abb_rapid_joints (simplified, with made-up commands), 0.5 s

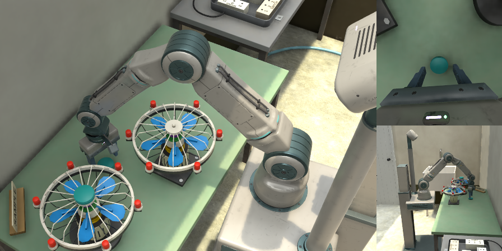R joints -5 40 5 99 -5 42 37, 585 83 38, 0 0 -100, 42 91 0, 69. Torso joints 481. Base. Camera 34 746 1199, 24 -59 -77, -93 -37 0
MoveAbsJ [-5.3,39.9,5.0,98.8,-4.8,41.6,37.3], v10, fine, tool0;
g_MoveTo 69.1;
Set_torso [480.6];
Set_base [0.0,0.0,0.0];

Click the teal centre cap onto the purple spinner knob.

MoveAbsJ [-5.4,41.5,4.8,99.1,-4.9,39.7,37.4], v40, fine, tool0;
